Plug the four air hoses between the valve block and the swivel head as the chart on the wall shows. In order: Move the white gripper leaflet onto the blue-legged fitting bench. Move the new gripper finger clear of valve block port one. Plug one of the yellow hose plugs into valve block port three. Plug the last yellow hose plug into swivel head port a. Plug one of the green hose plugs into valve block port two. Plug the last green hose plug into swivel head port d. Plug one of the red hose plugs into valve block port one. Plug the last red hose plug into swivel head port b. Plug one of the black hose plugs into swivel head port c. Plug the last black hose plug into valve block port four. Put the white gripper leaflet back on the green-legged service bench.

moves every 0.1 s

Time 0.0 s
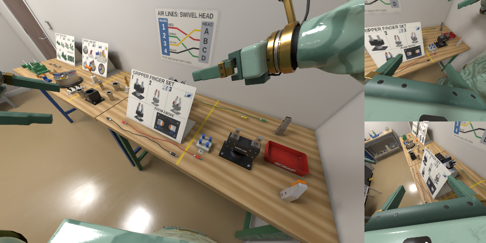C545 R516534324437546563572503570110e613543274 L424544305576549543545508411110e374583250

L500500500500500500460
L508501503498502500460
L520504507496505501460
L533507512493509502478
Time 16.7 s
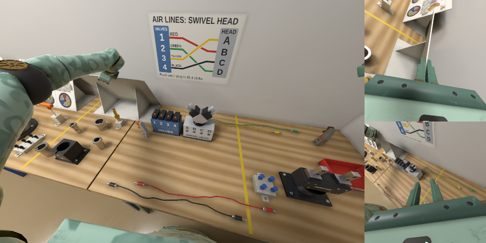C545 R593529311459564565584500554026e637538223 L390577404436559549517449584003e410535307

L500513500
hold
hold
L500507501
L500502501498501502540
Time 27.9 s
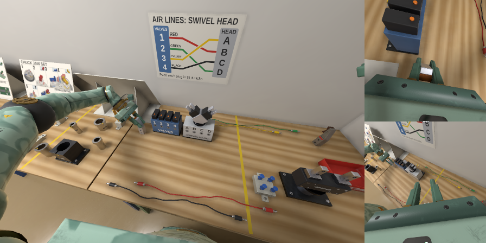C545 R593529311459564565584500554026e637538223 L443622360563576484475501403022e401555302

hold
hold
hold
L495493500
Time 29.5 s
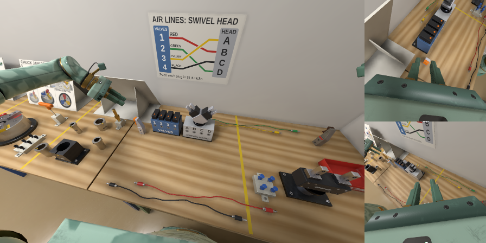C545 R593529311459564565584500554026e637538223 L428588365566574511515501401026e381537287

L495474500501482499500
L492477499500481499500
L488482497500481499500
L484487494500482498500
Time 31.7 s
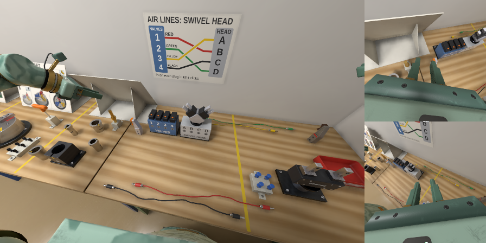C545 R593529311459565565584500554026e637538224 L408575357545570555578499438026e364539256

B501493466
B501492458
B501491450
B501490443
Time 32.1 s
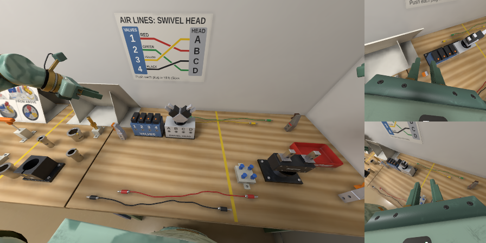C545 R593529311459564565584500554026e636538226 L408575357545570555578499437026e363539255

B500488437
B501487431
B501486426
B501485423
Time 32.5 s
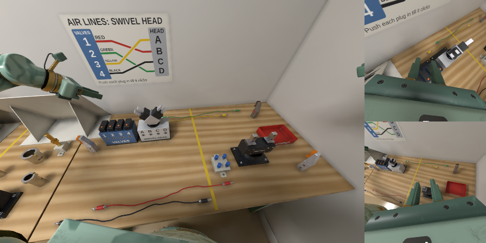C545 R593529311459564565584500554026e637538223 L408575357545571555578499437026e364539258

B501485420
B501485418
B500484417
B500484417
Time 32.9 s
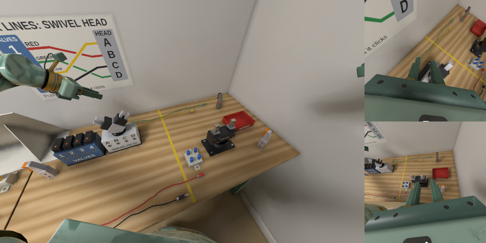C545 R593529311459564565584500554026e636538227 L408575357545571555578499437026e362539253

B501485418
B501485420
B501486423
B501487427
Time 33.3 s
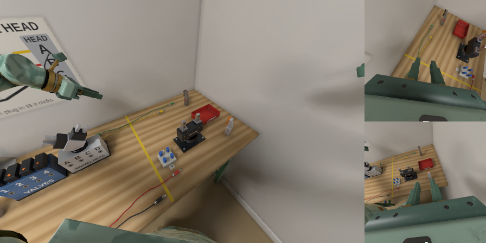C545 R593529311459564565584500554026e637538223 L408575357545571555578499437026e364539258

B501487432
B501488437
B501489444
B501491451
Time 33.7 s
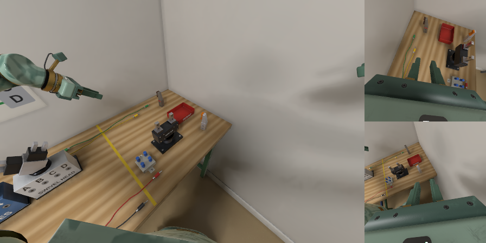C545 R593529311459564565584500554026e637538223 L408575357545571555578500438026e364539258

B500492459
B500494467
B501495475
B501497484
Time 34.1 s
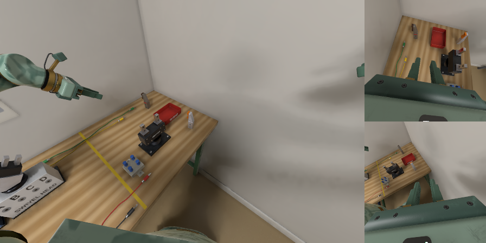C545 R593529311459564565584500554026e636538224 L408574357545571555578500438026e364539257

B500499493
hold
hold
hold
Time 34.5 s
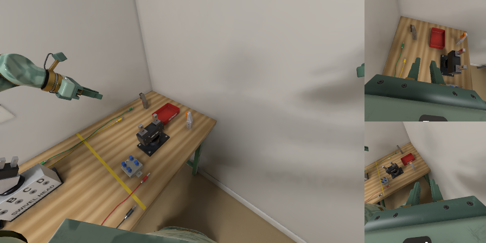C545 R593529311459564565584500554026e637538223 L408575357545570555578499438026e364539258

hold
hold
hold
L496512503500499500500
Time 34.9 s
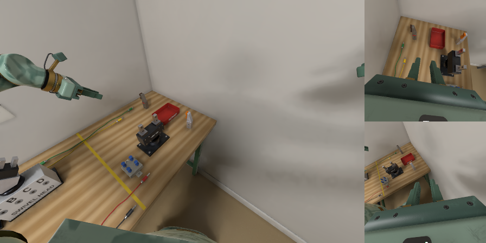C545 R593529311459564565584500554026e637538223 L408575357545570555578500438026e364539258

L492526508499498500500
L488539512499498501500
L486546515499497501500
L485549515499496501500
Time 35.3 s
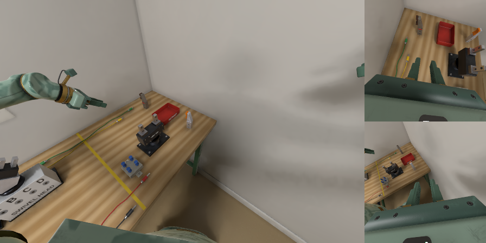C545 R593529311459564565584500554026e637538223 L403592363542572556581499441026e366541262

L485550515499496501500
L486551514499497501500
L488551512499497501500
L490544509499497501500
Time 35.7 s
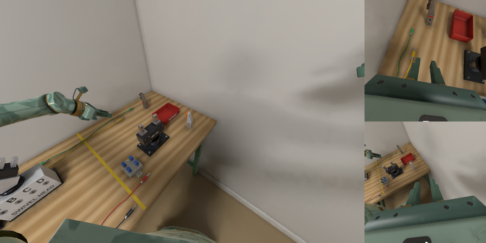C545 R593529311459564565584500554026e637538223 L397614369538574556583499445026e370545270

L493535506500497501500
L496521504500498501500e506506509
L498509502e504500507
L499502501e501500501
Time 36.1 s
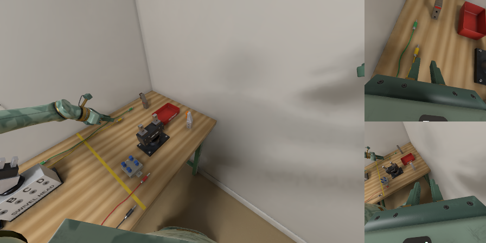C545 R593529311459564565584500554026e637538223 L395622370536574556584500446026e372548275

Le500501500
hold
hold
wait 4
L501500499
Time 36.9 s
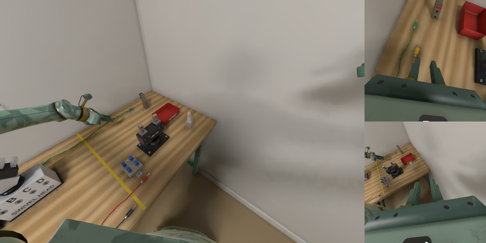C545 R593529311459564565584500554026e637538223 L395622370536574557584500446026e372548275

hold
hold
hold
L500506509500501500500
L500513519500502500500
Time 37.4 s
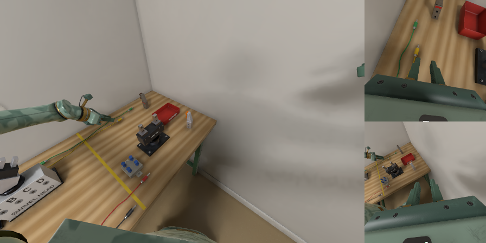C545 R593529311459564565584500554026e637538223 L395623372536574556584500446026e373549277

L501516523500502500500
L500516523500502500500
L500516521500502500500
L501516519500502500500
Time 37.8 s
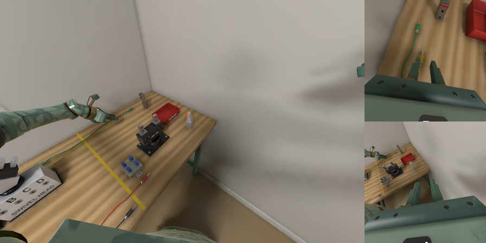C545 R593529311459564565584500553026e637538223 L395629381538574555582500443026e383558287

L501517513
L501518506
L500514501
L500510500501500500492
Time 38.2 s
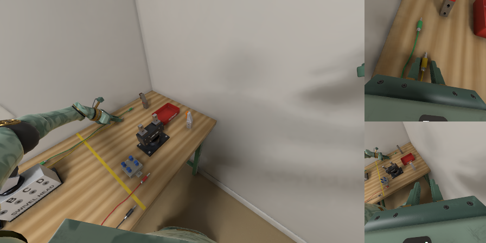C545 R593529311459564565584500554026e637538223 L396636385539574554581500442026e391565292

L500506500
L500505499
hold
hold
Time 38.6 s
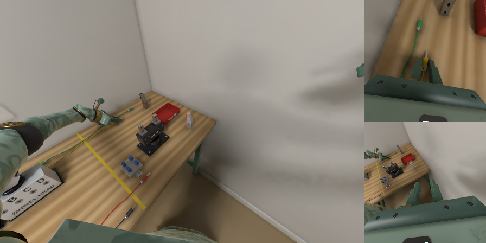C545 R593529311459564565584500554026e636538223 L395637385539573556581501442018e392566292

hold
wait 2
L500503499
L500502499498500500482
hold
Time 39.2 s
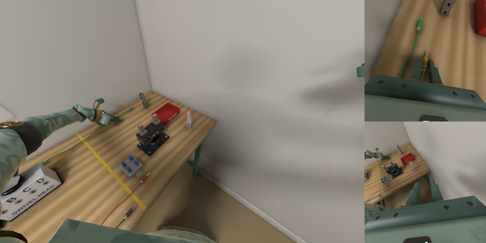C545 R593529311459564565584500554026e637538223 L395637385539574555581500442013e392566292

L500501499
hold
hold
hold
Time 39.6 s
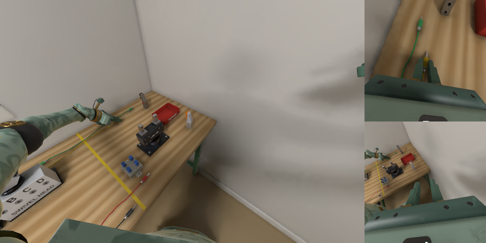C545 R593529311459564565584500554026e637538223 L395637385539574555581500442013e392566292

L501490499
L501477499
L502464498500500501500
L506457496
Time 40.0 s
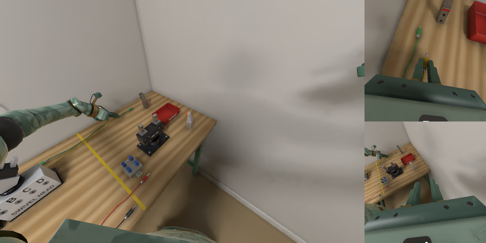C545 R593529311459564565584500554026e637538223 L396627385538574555582501442013e386559290

L517456492500497500500
L527458487500495500500e479461483
L533460484500495500500e484461484
L535462482500494500500e489468488
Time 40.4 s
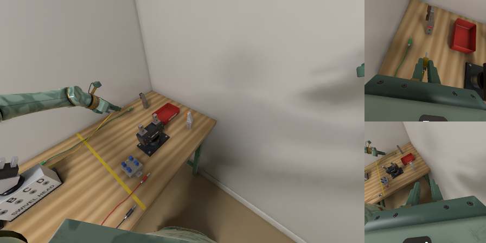C545 R593529311459564565584500554026e637538223 L408609379534574558586501448013e378543283

L535463482499494500500e491479488
L535462483500494500500e493484490
L535463483500494500500
L535463484500494500500
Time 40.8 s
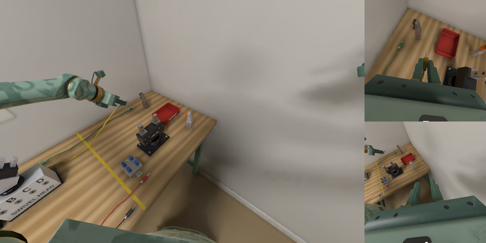C545 R593528311459564564584500554026e637538223 L423594372529574561590500456013e374535278

L535463484500494500500
L535463483500494500500
L535463483500494500500
L536463483500494500500
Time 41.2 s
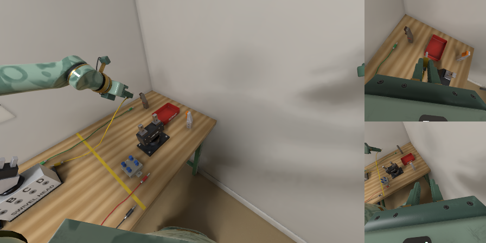C545 R593528311459564565584500554026e637538223 L439578365524574563593500464013e376528278

L536463483499494501500e515475511
L535464484499495501500e517472511
L529470486500495500500
L522477489500496500500
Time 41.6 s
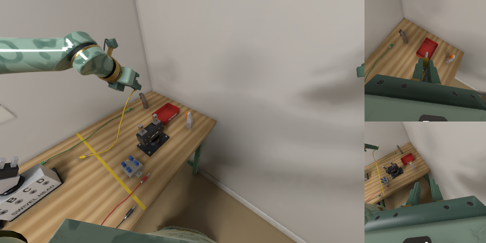C545 R593529311459564565584500554026e637538223 L452564359519574565596500472013e382518283

L514485493500498500500
L507493497
hold
L500499500
